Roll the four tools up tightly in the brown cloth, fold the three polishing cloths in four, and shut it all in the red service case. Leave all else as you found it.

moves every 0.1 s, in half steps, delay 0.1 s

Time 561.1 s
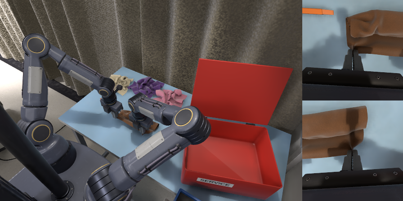C546 R492707396505600507583500444002e532615337 L453706421505600507584500445002e389601422

R516468522516500489500 L517466526514500489500
R516468524516500489500 L517468526516500489500
R517468526516500489500 L517470526516500489500
R517468526516500489500 L514468524516500489500
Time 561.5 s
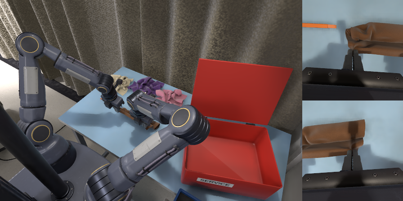C546 R496700402513597519583500444002e529610333 L457699427512597519583500445002e386596417

R514466522516500489500 L514466522516500489500
R511464518516500489500 L511466518516500489500
R511462516516500489500 L511464518516500489500
R511462514516500489500 L509464515516500489500
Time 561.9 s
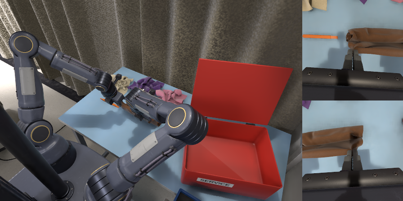C546 R499693407520593530583500444002e526605330 L460692431520593530583500445002e384593412

R509464515516500489500e489484486 L509464515516500489500
R509464515516500489500e492486487 L509464515516500489500
R510464512514500489500e489486486 L509464515517500491500
R508466511514500489500e487486486 L508468511515500491500
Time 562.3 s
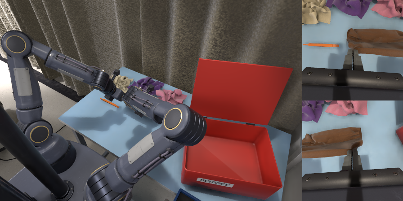C546 R501686410527587540583500444002e523602326 L462685434526588540583500445002e382590408

R506470509513500492500 L506470511513500492500
R505478507509500494500 L503478508509500494500
R503486504506500497500 L503486504506500497500
R502492502
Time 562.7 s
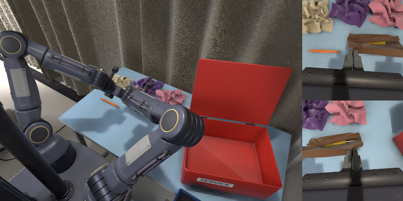C546 R502681412531583546583500444002e522600324 L463681436530584546583501445002e380589406

L500498500
hold
hold
L498498498
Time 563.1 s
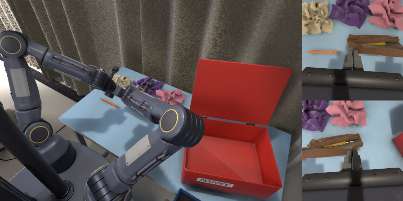C546 R502681412531583546583500444002e521599324 L464680436530583546583501445002e380589406

hold
hold
hold
hold
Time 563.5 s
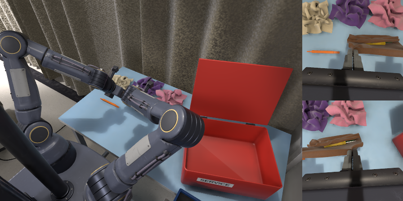C546 R502681412531583546583500444002e521599324 L464680436530584546583501445002e380589406

hold
hold
R500496498 L500496500502500498500
R500494500502500498500 L500494500
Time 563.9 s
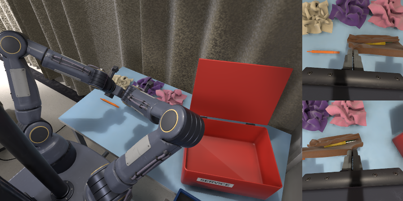C546 R502681412531583546583500444002e521599324 L464680436530583546583500445002e380589406

R500488502504500497500 L500488500504500497500
R500484502505500495500 L500484502506500497500
R502480502505500495500 L501478504507500495500
R503478504507500495500 L503476504507500495500
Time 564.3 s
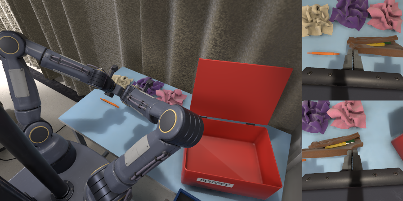C546 R502678412533581549583499445002e520598323 L464677437532581549583500445002e379588404

R503476506508502497500 L503474504507500495500
R503474504508500497500 L503474504507500495500
R503474504507500495500 L503474504507500495500
R503474504507500495500 L503476504507500495500
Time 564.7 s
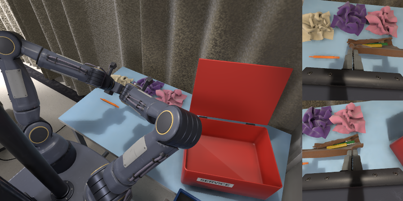C546 R503673414536577553583500444002e518596321 L465672438535577553583500445002e377587402

R503474506507500495500 L503476504507500495500
R503476506507500495500 L503476504507500495500
R503478504507500495500 L503476504507500495500
R500482502506500497500 L503480504506500497500
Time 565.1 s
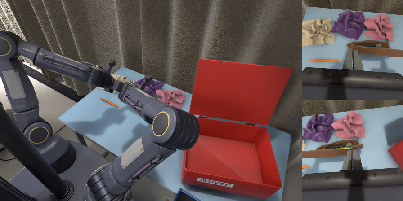C546 R504668415538573556583499444002e516595319 L466668439538573557583499445002e376586400

R500486502504500497500 L500486502504502497500
R500490500 L500490500
R500494500502500500500 L498496500502500500500
hold
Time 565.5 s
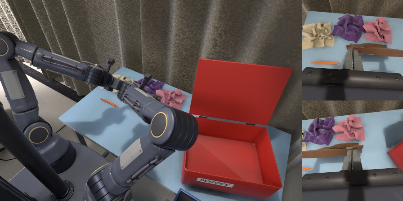C546 R504666415539572557583500444002e516594318 L466666440539572558583500444002e375586399

L500498498
hold
hold
hold
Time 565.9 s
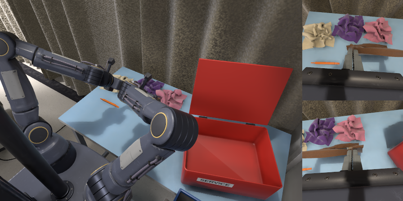C546 R504666415539572558583500444002e516594318 L466666440539572558583500445002e375586399

hold
hold
hold
hold
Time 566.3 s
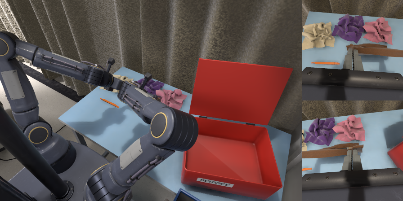C546 R504666415539572558583500444002e516594318 L466666440539572558583500445002e375586399

R495500493498500500500 L495502493498500500500
R491504485496500503500 L489504486496500503500
R483508474494500503500e501500492 L484508476494500503500
R478512465491500506500 L478512467491500506500
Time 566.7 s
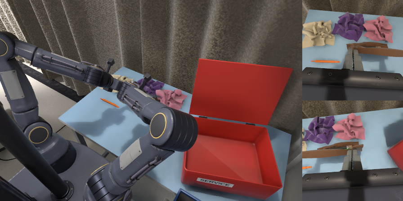C546 R503667414538573556583500444002e515594317 L465667438538573557583500445002e375586399

R470516457487500508500 L472516458487500508500
R467518451486500511500 L467520451486502511500
R465522449486500511500 L467524449486502511500
R467526449486500511500 L467528449484500511500
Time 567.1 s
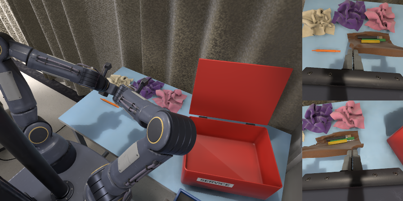C546 R497671404533581549583500444002e513592313 L459671428533581549583500444002e371585395

R467530451484500511500 L467532451484500511500
R467534453484500511500 L469534453484500511500
R470538455482500511500e513508506 L470538455484500511500
R470542455482500513500e518512511 L470542457482500511500
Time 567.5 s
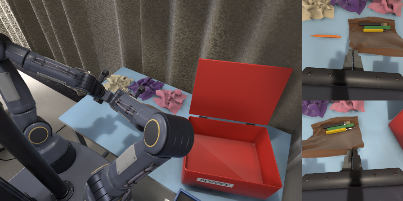C546 R491677395527587541583500444002e512591312 L453677420527587540583500444002e370585395

R472542458482500513500 L473542460482500511500e507506519
R473544462484500511500 L473546460482500511500
R475548464482500511500 L475550464482500513500
R478550467482500511500 L478550467482500513500
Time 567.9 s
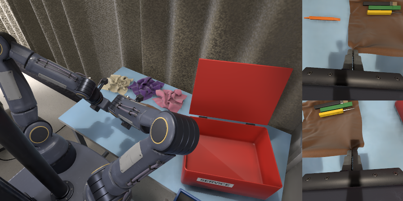C546 R485688386519594527583500444002e517595317 L447688411519594527583500445002e373586399

R478552469482500513500 L480550469482500511500
R479552471484500513500 L481552471484500511500
R481552473484500511500e532534541 L481552473484500511500
R484552476484500511500 L483552474484502511500
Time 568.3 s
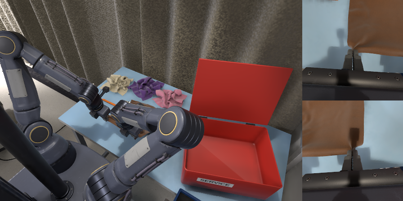C546 R481699381510598516583500444002e522600324 L443699405510598516583500445002e380589406

R486550478486500511500 L484550478485500509500
R486546480487500508500 L486548480485500509500
R486542480489500508500 L486542480487500508500
R487538482489500508500 L487538482489500508500
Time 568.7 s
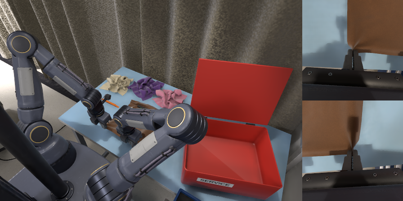C546 R479709377504600506583500444002e527607332 L441709401504600505583500445002e387594413

R487530482491500506500 L489530482493500505500
R489522482494500503500 L489524482494500503500
R489516482496500503500 L487518482
R489512484e508514511 L489512484498500502500
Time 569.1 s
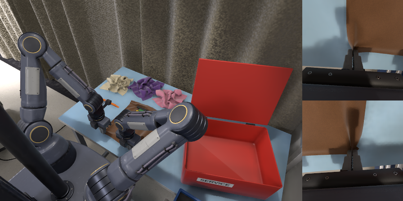C546 R477714374501600501583500444002e528610336 L439714398501600501583500445002e390596416

R490510488e506512509 L492508487498502502500
R495506493498500500500 L495504493
R497502496 L495502495
hold
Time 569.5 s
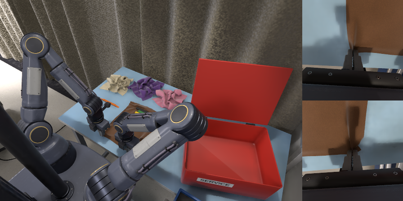C546 R475716372500600500583500444002e529612338 L437716396500600500583500444002e392597416

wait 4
L498500500
hold
hold
hold
R500500498500500500518 L500500498500500500518
hold
hold
R498498498
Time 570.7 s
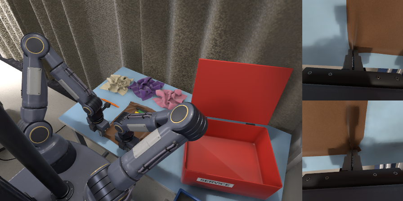C546 R475716371500600500583500444002e529612338 L437716396500600500583500444002e392597417

hold
hold
hold
hold
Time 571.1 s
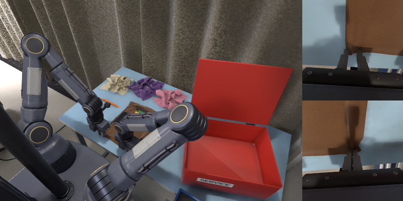C546 R475716371500600500583500444002e529612338 L437716396500600500583500444020e392597417

hold
hold
R500496498 L498496500
R500492500 L498490500
R500484500500500500504 L500482500
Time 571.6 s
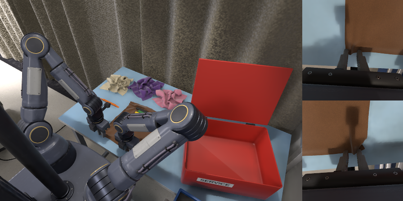C546 R475715371500600500583500444020e529612337 L437716396500600500583500444020e391596416

R500474502 L500474500e477494496
R502468502502498500506 L503468504
R503468506500496500500 L503468508500502500500
R508472511500490500500 L510474510500510500500
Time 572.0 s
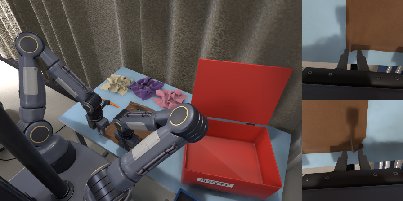C546 R476711372500600500583500445026e528609334 L437711397500600500583500444020e387595415

R513480518500480500500 L517482517500520500500
R519486525500472500504 L525488526500526500500
R521492527500468500500e519522503 L528494532500530500500
R522494531500464500500e519524505 L530496533500534500500
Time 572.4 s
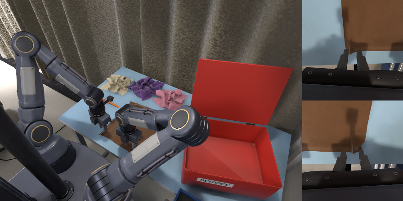C546 R479706376500600500591500458030e530610331 L442707401500600500574500433020e386596417

R522494531500462500500e517524505 L530496533500536500500
R524494530500462500504e515522505 L530496533500534500500
R522494531502464500500e513522506 L530496533502534500500
R524494532502464498500e514522508 L531496535502534500500
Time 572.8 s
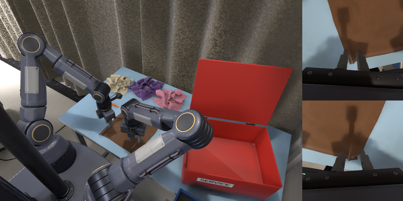C546 R483706382500600500598500481034e533613332 L447706408500600499557500418020e387599421

R522494531500464498500 L531496535500534498500
R524494530500462500504 L531496535500534500500
R524494530500462500500 L530498533500534500500
R524494532500464500500 L532496533502536500500
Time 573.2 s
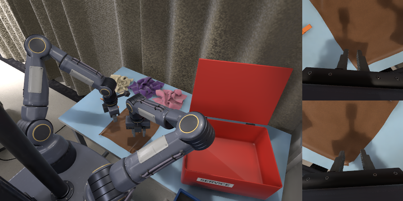C546 R489705390500600500599500510038e536619333 L455706416500600500533500406020e390605427

R522494533500464500500 L530496533502534500500
R522494531500464500503 L530496533500534500500
R524494530502464498500e510524510 L530496533500534498500
R524494530502462500500 L531496535500536498500
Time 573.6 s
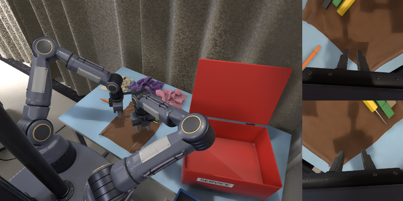C546 R493704396500600500595501533041e537621335 L461705422500600500512500401020e392609429

R524494530500462500500 L532496535502534500500e516530522
R524494530500462500504 L532496535502534500503
R522494533500462498500 L530496533500534500500
R522494531500464498500 L528496534500534500500
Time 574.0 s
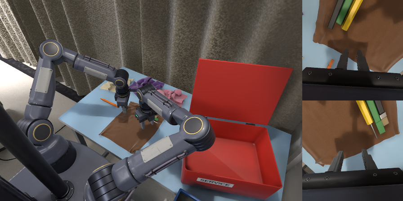C546 R499703403499600500580500560045e539627338 L468704431500600500484500401020e396616434

R522494531500464500500 L530494533502534500500
R522494531502464500503e505524515 L530496533502534500503
R521494529502466500500 L530498531500532500500
R519498527500472500500 L529504529500528500500
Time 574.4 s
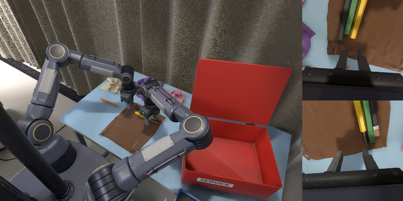C546 R504702410500600500562500578048e539631341 L474704438500600500460500408023e401621436

R516502524500480500500 L526510522502520500500
R513506518500488500500 L521518515502510498500
R511506514 L516522511
R506506511 L512522510
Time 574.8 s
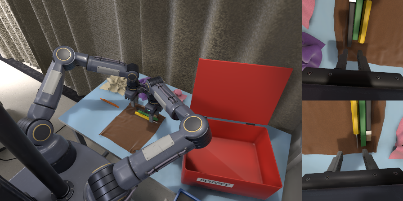C546 R507702414499600500552501585048e539633344 L479706442500600500450500414023e404624437

R503504508 L509514507500500500500
R501502504 L504508501
hold
hold
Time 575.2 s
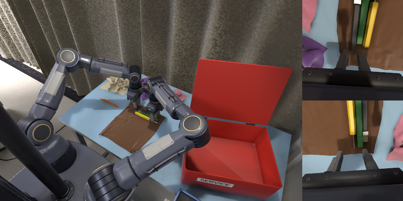C546 R508703416499600500552501586048e539634345 L482710444500600500449500414023e407627438

R500500498
hold
L500502498
L500506498
L497512496
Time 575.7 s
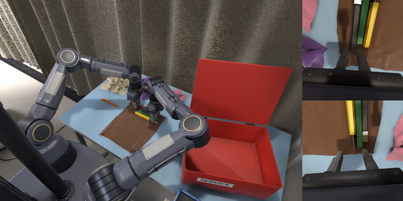C546 R508704416499600500552500586048e539634345 L482710444500600500449500414023e407628438

L497518496
L497520496502502500500e503518508
L500518498e505518507
L498514498
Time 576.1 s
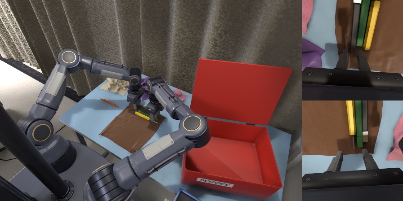C546 R508704416499600500552500586048e539634345 L482714443500600500449500414023e407630439

R498498498 L498510498
L498506498
hold
hold
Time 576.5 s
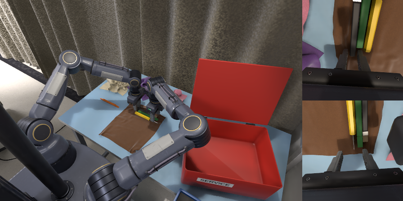C546 R508704416499600500552500586048e539634345 L482716443500600501449501414023e407631439

hold
L498498498500500500495
hold
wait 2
L500498500500500500496
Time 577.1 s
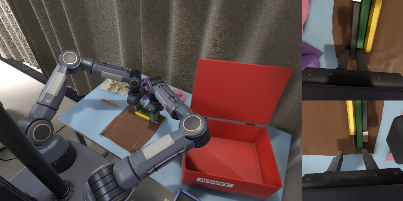C546 R508703416499600500552500586048e539634345 L481716443500600500449501414018e407631439

hold
L500500498500500500496
L498500498
L498498498500500500496
hold
L498498498500500500505
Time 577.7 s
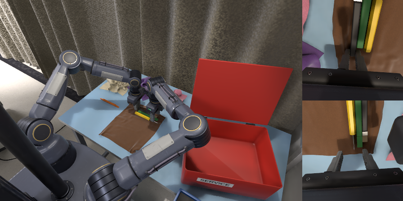C546 R508703416499600500552500586048e539634345 L482716443500600500449500414013e407631439

hold
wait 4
L500496498
L500492500
R498498500502500498500 L500486500
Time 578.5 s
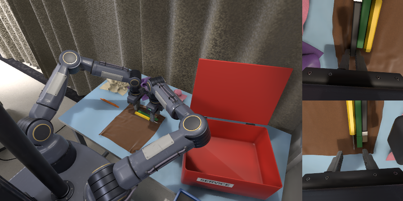C546 R508703416499600500552500586048e539634345 L482715443500600500449500414013e407630439

L498482500
L498478500
R496500501 L496476503
R489500506 L488478512
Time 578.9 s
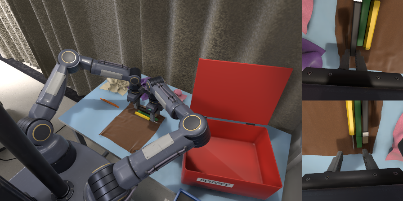C546 R508703416500600500552499586048e539633345 L481711444500600500449500414013e407628439

R482502511 L477482522
R475502519e491514528 L465486534
R470504524 L459488544
R466504526 L454490549
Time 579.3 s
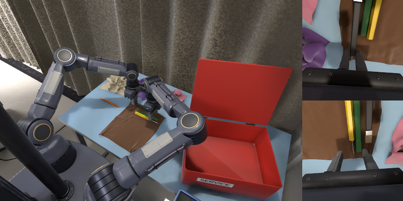C546 R504704420500600500552500586048e537635350 L476709450500600500449500414013e401627439

R466506526 L452490549
R466504526 L453490547
R468506524 L457490544e469506509
R471508521 L462490539
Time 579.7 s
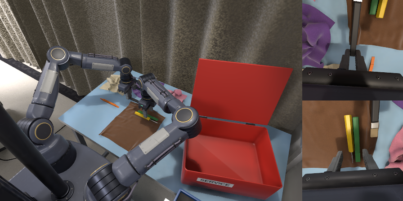C546 R497706426500600500552500586048e533636357 L466707460500600500449500414013e393626441

R475512519 L471494529
R478516514 L481496518
R481516509e493518517 L487498508
R489514504 L494498501
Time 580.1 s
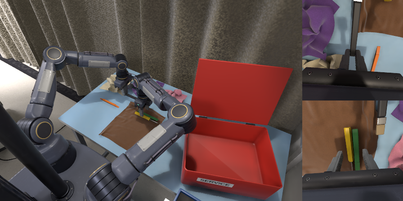C546 R492709429501600500552500586048e530638362 L462706465500600500449500414013e390626441

R492510503 L496498499
L498498498
hold
hold
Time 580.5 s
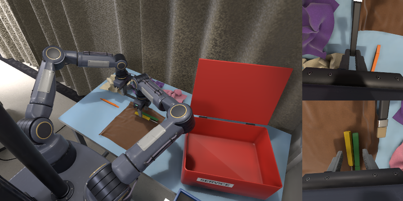C546 R491710430500600500552499586048e530640363 L461706465500600500449500414013e389626441

hold
hold
hold
L502498498
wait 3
R498502498
R498506498
R500512498
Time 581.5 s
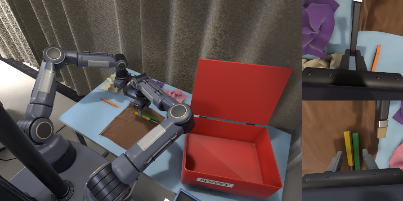C546 R491711430500600500552499586048e530640363 L461706465500600500449500414013e389626441

R499516496500500500497
R499518496
R500518498
R500514498500500500497
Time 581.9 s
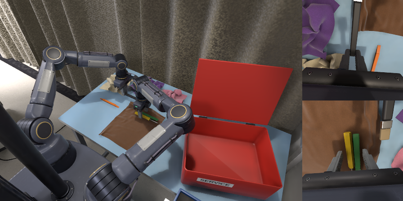C546 R491714430500600500552500586045e530641363 L462706465500600500449500414013e389626441

R500510498
hold
hold
hold
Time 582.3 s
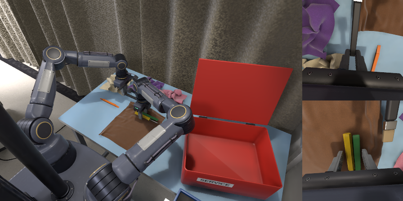C546 R491716430500600500552500586045e530642363 L462706465500600500449500414013e389626441

R500498498500500500497
hold
R500498498500500500497
hold
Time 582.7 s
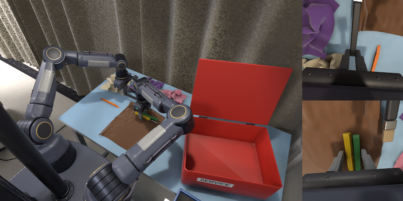C546 R491716430500600500552500586042e530642363 L462706465500600500449500414013e389626441

R500500498500500500497
hold
R500498498500500500497
hold
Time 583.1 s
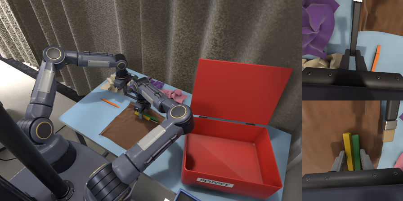C546 R491716430500600500552500586034e530642363 L462706465500600500449500414013e389626441

R498498498500500500497
hold
hold
hold
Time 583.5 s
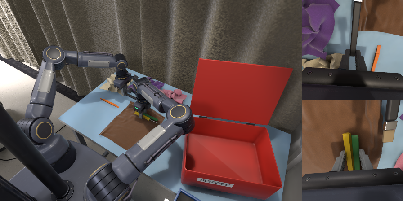C546 R491716430500600500552500586033e530642364 L462706465500600500449500414013e389626441

hold
hold
hold
hold
